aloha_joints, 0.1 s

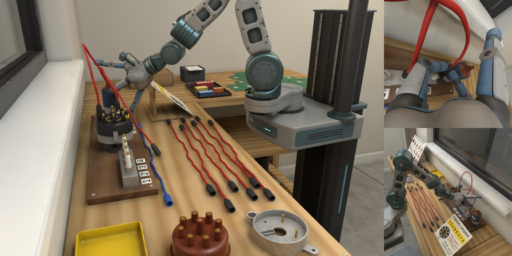R joints -32 61 10 132 5 -20 96, 630 -186 999, 70 -49 -52, -58 -82 -1, 9, tips 0 -14 156, 109 0 150, 0 14 156, -99 0 156. Torso joints 573. Base. Camera 755 963 1283, -32 -88 -36, -94 34 -2
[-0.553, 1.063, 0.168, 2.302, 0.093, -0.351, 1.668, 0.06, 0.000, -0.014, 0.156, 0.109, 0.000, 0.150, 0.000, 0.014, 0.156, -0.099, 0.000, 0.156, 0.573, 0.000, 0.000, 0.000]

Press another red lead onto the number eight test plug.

[-0.556, 1.068, 0.191, 2.315, 0.092, -0.389, 1.687, 0.00, 0.000, -0.003, 0.150, 0.109, 0.000, 0.151, 0.000, -0.003, 0.146, -0.100, 0.000, 0.155, 0.573, 0.000, 0.000, 0.000]
